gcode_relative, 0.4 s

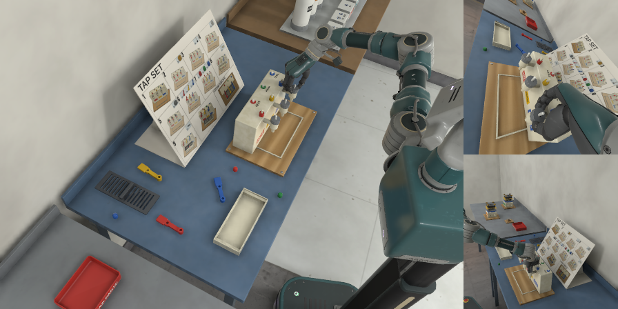R 288 -629 980, -1 0 -100, 85 53 -1, 24, tips 13 24 124, 23 62 125, 9 65 125, -10 40 60, -21 40 54. Base. Camera 469 510 2042, 1 -60 -80, -99 -11 7

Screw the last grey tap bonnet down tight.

G91 G1 X0.3 Y-1.0 Z0.3 A-0.1 B-0.3 C-33.5 S8.2
M100 (ring) 0.1 1.0 -1.2
M100 (little) -0.6 0.5 -1.4
M100 (base) 0.1 0.1 0.0
